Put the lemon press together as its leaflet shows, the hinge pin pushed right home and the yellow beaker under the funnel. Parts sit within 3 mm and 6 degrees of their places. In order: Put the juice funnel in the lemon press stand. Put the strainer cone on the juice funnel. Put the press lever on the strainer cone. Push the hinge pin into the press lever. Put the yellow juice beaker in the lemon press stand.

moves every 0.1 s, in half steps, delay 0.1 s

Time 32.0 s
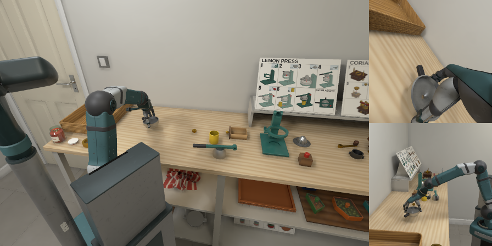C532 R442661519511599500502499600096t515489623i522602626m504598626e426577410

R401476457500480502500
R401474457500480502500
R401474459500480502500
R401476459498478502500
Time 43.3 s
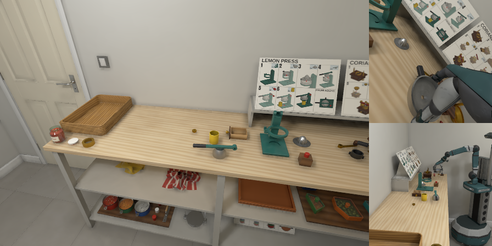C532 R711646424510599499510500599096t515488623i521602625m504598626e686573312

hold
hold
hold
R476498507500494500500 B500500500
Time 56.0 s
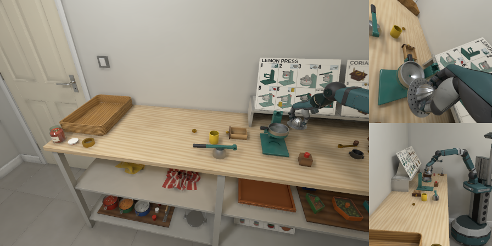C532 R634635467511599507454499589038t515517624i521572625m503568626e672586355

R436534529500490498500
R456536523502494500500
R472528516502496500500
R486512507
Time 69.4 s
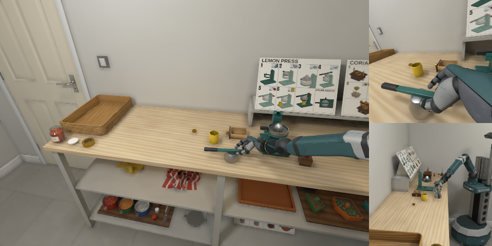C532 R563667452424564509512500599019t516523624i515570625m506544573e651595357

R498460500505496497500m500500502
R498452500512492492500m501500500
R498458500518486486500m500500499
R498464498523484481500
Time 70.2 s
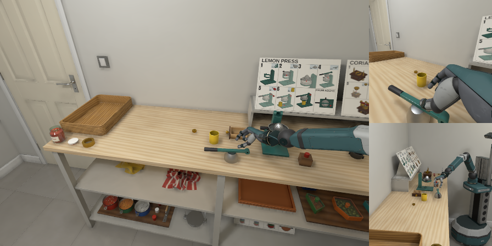C532 R563654452434574513495478597019t516523624i516570625m506543574e653591353

R500488492525484481500
R500490490525484481500
R500492490525484481500
R500494490525486481500
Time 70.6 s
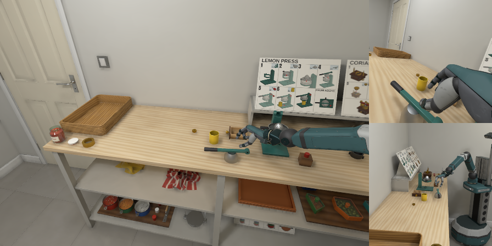C532 R563652450444580520479462590019t516523624i516570625m506543574e654590351

R500498492525486481500
R500504492525486481500
R497508493525486481500
R497518493525486479500
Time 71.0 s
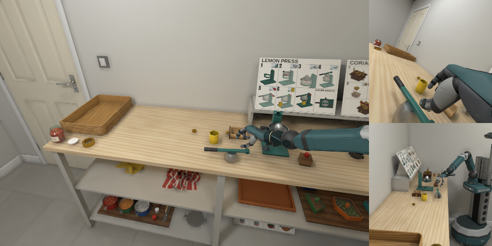C532 R564651449452583530464450579019t516523624i516570625m506543574e655589350

R497524495525488481500
R498524498520490484500
R498520498515492487500
R498512498
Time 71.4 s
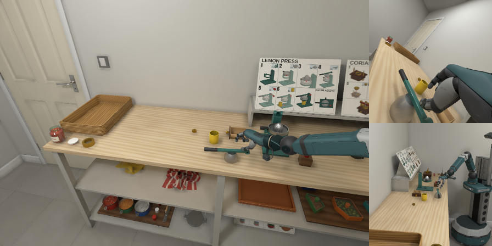C532 R564656448461582541450444565019t516523624i516570625m506543574e654590350

R500504500502498498500
R500500500
hold
R500500500500500500500
hold
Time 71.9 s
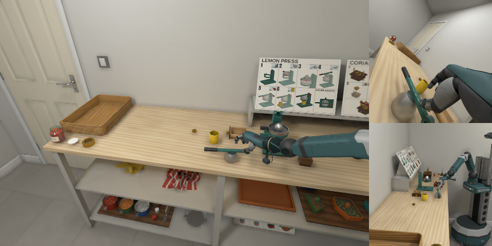C532 R564657448463582543446443562019t516523624i516570625m506543574e653590351

hold
R502518500
R502534502
R502532511
R502522519500502500500
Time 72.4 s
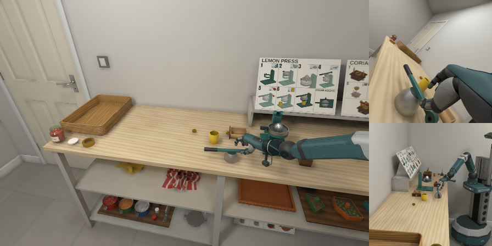C532 R564662449463582543446443562019t516523624i516570625m506543574e652591352

R507510530500504500500
R511502543500506500500
R509500549500506500500
R505500552500506500500t499500500
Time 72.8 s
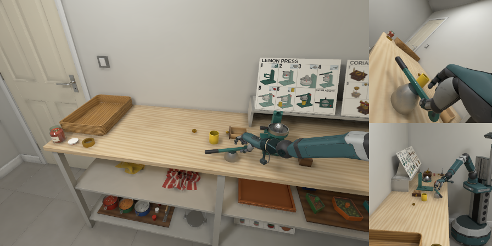C532 R565664456464582544448443564019t516523624i516570625m506543574e651594356

R497500551
R492500552502504500500
R487500550
R481500547
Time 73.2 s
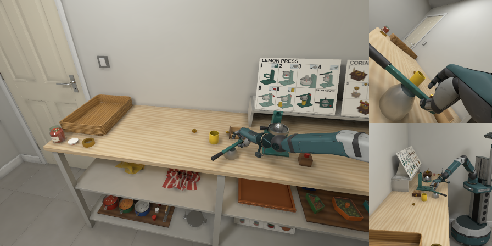C532 R564664467466582546450443565019t515523624i516570625m506543574e649600362

R474498543t499500501
R468498540
R468500532
R474498523t500501500
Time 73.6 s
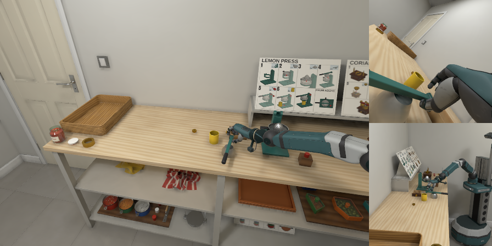C532 R558664476466582546450443565020t514522625i516570625m506543574e645609368

R491484510
R508472502t501502499
R511466498t501501499
R506470499
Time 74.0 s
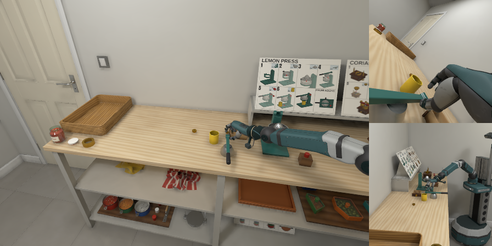C532 R557661478466582546451443565019t514524625i516570625m506543574e643612369

R502482500
Rt500499500
hold
hold
R492484490503494488500
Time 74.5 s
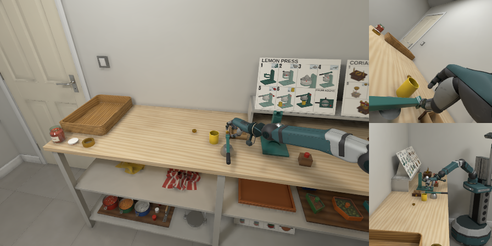C532 R557657478466582546451442565018t515524624i516570625m506543574e644610368

R484468480505488477500
R481466473507484471500
R482474471507484469500
R484484470507482469500
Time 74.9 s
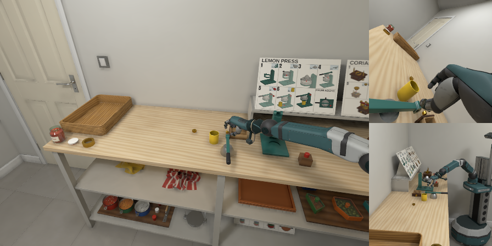C532 R555652475472584547441447561019t515523624i516570625m506543574e643609367

R485496466507482469500
R490506465507482469500
R490512463507480469500
R490514463507480471500
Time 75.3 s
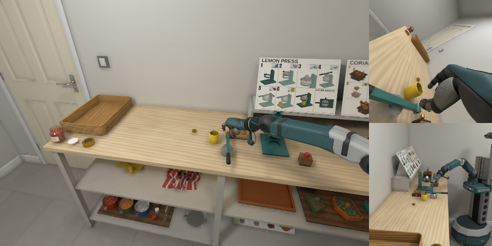C532 R553651468487586549421461547019t515523624i516570625m506543574e642608364

R493518466507480471500
R495520470507478471500
R494522474507478471500
R496526483509478471500
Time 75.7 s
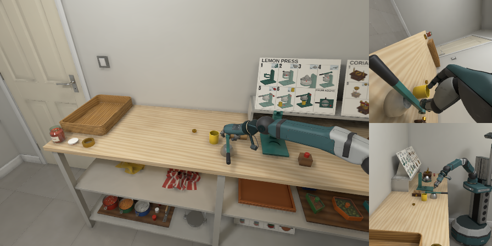C532 R552654461498585553408478532019t515523624i516570625m506543574e640607362

R498528491508478473500
R499524496507482477500
R499518496506486483500
R498510498504492491500
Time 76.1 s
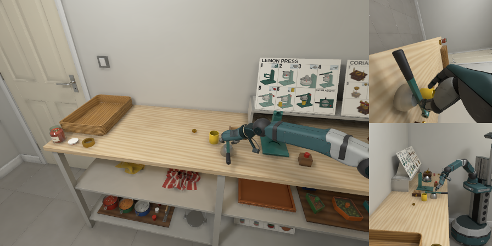C532 R551659458506581558402494517019t515523624i516570625m506543574e638609362

hold
R500500500
hold
hold
R502514500
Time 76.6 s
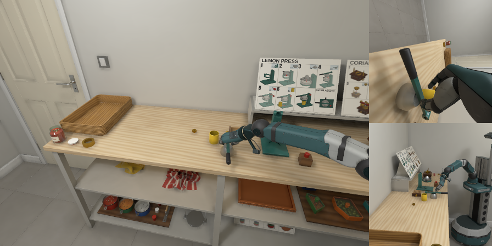C532 R551661458507579561401500512019t515523624i516570625m506543574e638610362

R502526498
R502528500
R502522500
R502514500498500500500
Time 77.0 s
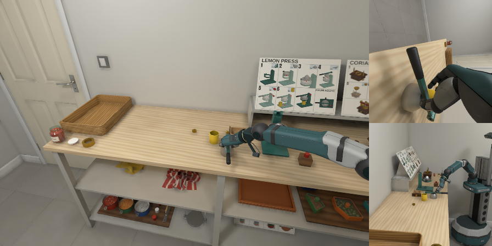C532 R552666458507579561401500512019t515523624i516570625m506543574e638610363

hold
R500500498500500500500
Rt500504500i499497500
hold
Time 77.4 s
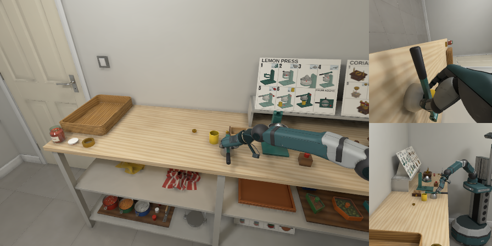C532 R552667458508579560401500513019t515523624i516570625m506543574e638610363

Rt500504500i500497500
Rt500504500i500496500
Ri500496500
Rt500503500i500496500
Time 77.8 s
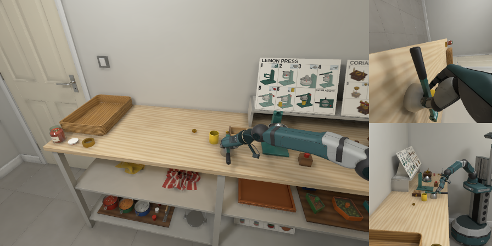C532 R552667458508579560401500513012t515528624i515567625m506543574e638610363

Rt500498500i500496500
Rt500498500i500496500
Ri500498500
Rt501505499i501496499m500500499
Rt501508498i501495498m500500497
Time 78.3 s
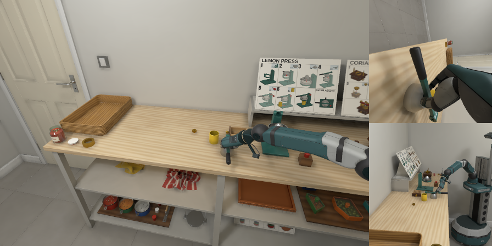C532 R552667458508579560401500513011t515527624i515563626m506543574e638610363

R500502500511494498500i501495498
R502504498519488498500t500505499m500500497
R503504497525486498500i500497499m500500497
R501504496529484498500t500505499i500495499m500500497
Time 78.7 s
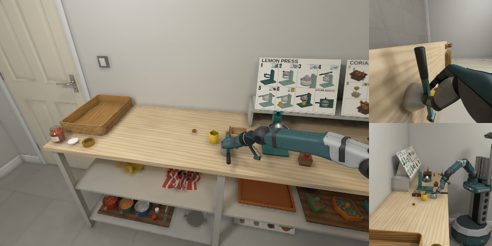C532 R552667458505574568400500507005t516532623i516561624m506543571e638608362

R501506496531486499500t500504499i500496499m500500497
R501506496531486501500t500505499i501495499
R500506498531488501500t501507499i501493498m500501498
R500506498531490501500t501508498m500501498
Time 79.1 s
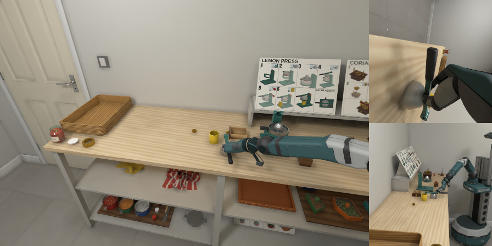C532 R552667458497556583400500496005t515532623i516560624m506544568e640604359

R502506498533490501500t501509498i501491498m500501498
R502506498532492503500t501510497i502490497m500500497
R500506498526494502500t501511497i502489497
R500504498520496502500i502489496m500500498
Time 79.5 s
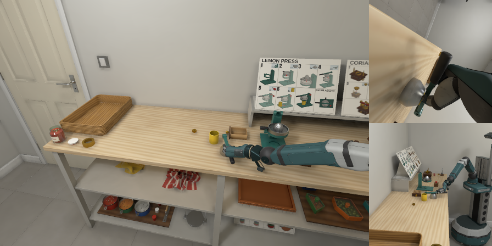C532 R552667458490536593401500490004t515533624i516560625m506545565e641603358

R500504498512498501500
R500502500
hold
hold
Rt502518494i503483493
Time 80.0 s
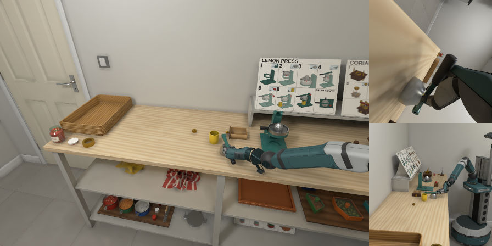C532 R552667457489529595401500488004t516533624i516559625m506545564e640604358

Rt502519494i503482493
Rt502520493i503481492m500500501
R500500502t502521492i503480491
R500488502494502501500t502522492i503479491
R498474502488502499500t502523491i503478490
R498468502488502499500
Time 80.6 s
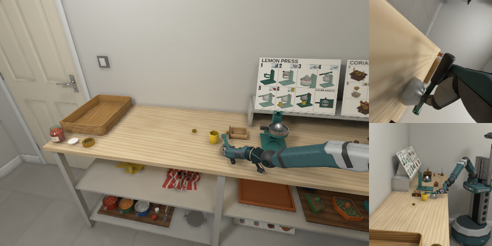C532 R552666458489532594401500489003t516534624i516559625m506545564e640603358

R500472500492502500500t502524490i502476489m500500499
R500486500t504524489i494477488
R500492500498500500500t509523490i493476488
Rt512525489i501474487
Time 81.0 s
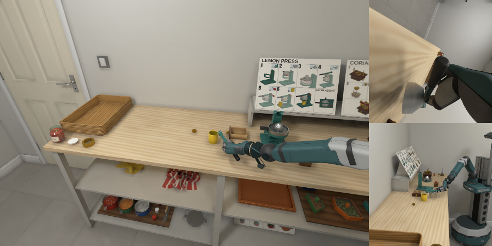C532 R551662458490537592401500490002t510535623i518558624m506545564e642601357

Ri504476488
hold
hold
Rt502526489i505475488m500501499
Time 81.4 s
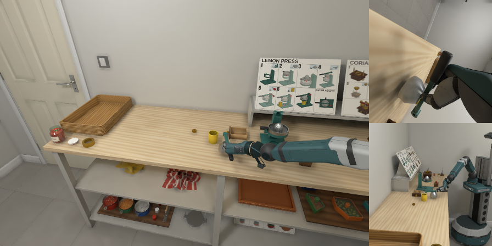C532 R551662458491538592401500490003t519534624i516559625m506545563e642601357

hold
hold
Rt499526489
hold
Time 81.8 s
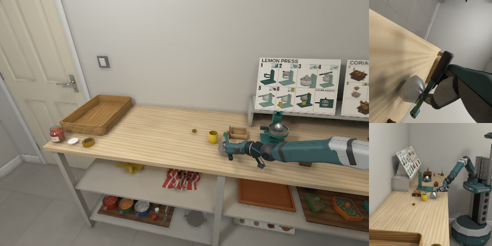C532 R551662458491538592401500490003t520534624i516559625m506546562e642601357

hold
hold
hold
hold
hold
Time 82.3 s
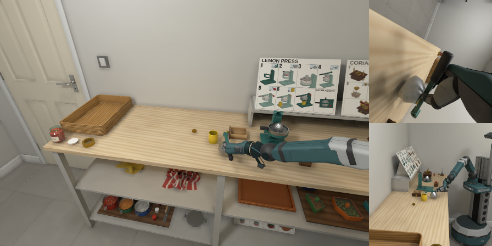C532 R551662458491538592401500490003t519534624i516559625m506546562e642601357

hold
Rt499526489i505474488
hold
hold
hold
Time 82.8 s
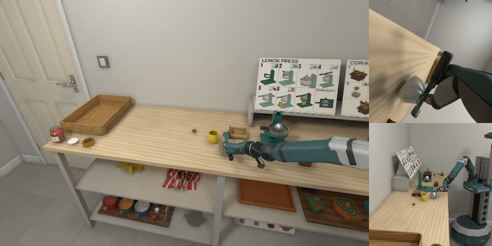C532 R551662458491538592401500490003t518535623i516559625m506546562e642601357

R500502500502498490500
R500506500506494483500
R498510500507492479500
R498512498507492479500t499525489i505473487
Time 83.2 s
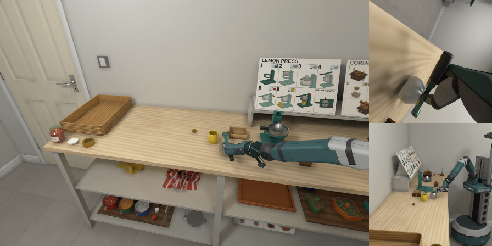C532 R551663458491536593401507488003t518535623i516559625m506546562e641602357

R500516498503494486500
R502516498501498494500
R502510500
hold
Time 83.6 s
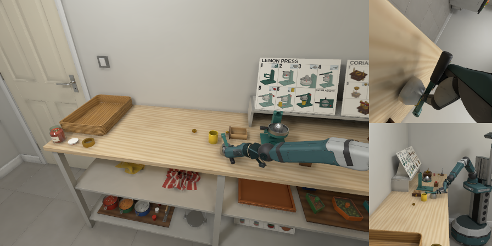C532 R551666457491534593403517484003t516535623i516559625m506546562e640603358

R500502500
hold
R500504500t500520493i504479491
Rt500507498i501493498
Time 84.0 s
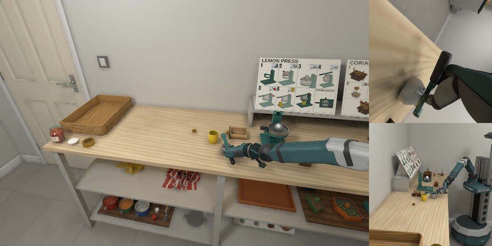C532 R551666457491534593403517484003t516535623i516559625m506546562e640603358

Rt500499500i499501500
Rt500497500i499503500
Rt500496500i499505500
Rt500491500i500510500m500498504
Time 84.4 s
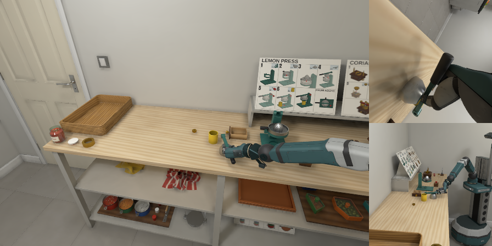C532 R551667457491535593403517484008t516531624i516561625m506546562e640603358

R500498500t499491500i499508500m500497505
Rt499494500i500505500m500499505
Rt499498500m500500506
Rm500500506
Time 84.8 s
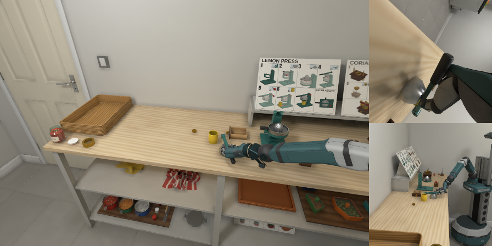C532 R551667457491535593403517484019t515523624i515570625m506543568e640603358

Rm500500502
Rm500500502
Rm500500502
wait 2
R500498502492504506500m500501501
R499498504487508511500
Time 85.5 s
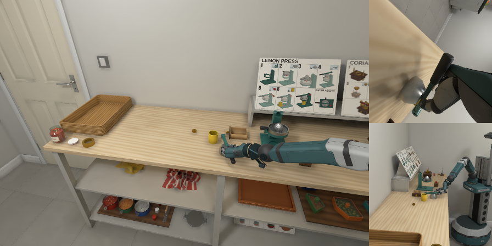C532 R551667457491534593403517484019t515523624i515570625m506543573e640603358

R501498506482510514500
R500498508482512516500
R499498506484510515500
R499498504489508512500
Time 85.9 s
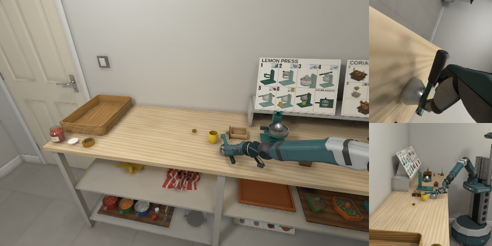C532 R551667459494544589401506490019t515523624i515570625m506544574e640604359

hold
R500500500498502502500
hold
Rt500504500i500496500
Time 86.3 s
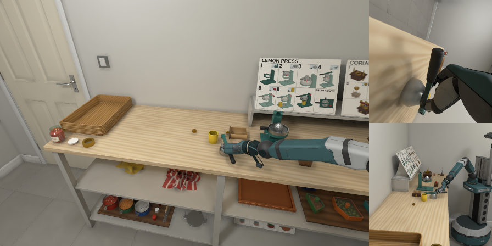C532 R551667459494549587400500494019t515523624i515570625m506544574e640604359

hold
Ri500496500
Rt500503500i500496500
Rt500503500i500496500
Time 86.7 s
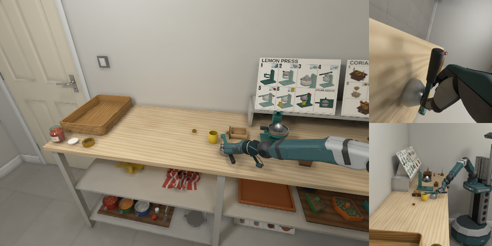C532 R551667459494549587400500494014t515526624i515567625m506544574e640604359

Rt500503500i500496500
Rt500503500i500496500
Rt500503500i500495500
Rt500503500i500497500
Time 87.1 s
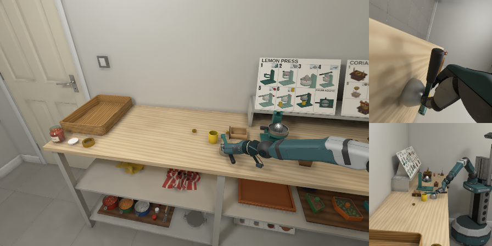C532 R551667459494549587400500493009t515529624i515563625m506544574e640604359

Rt500504500i500500499
Rt500504499i501493498
Rt501515495i503482494m500500497
Rt501512496i502484495
Rt501508498i501491498m500500497
